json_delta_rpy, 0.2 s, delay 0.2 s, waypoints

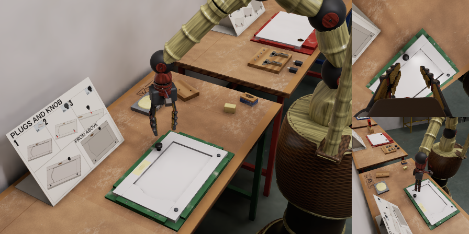R 556 303 151, 0 0 -100, -64 -77 0, 60. Base. Camera -229 1390 1189, 45 -67 -60, -83 -55 -1

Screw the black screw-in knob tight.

{"arm": {"position": {"x": -48.3, "y": -1.4, "z": 33.1}, "rotation": {"roll": -0.4, "pitch": 0.6, "yaw": 13.4}, "grip": 0.52}}
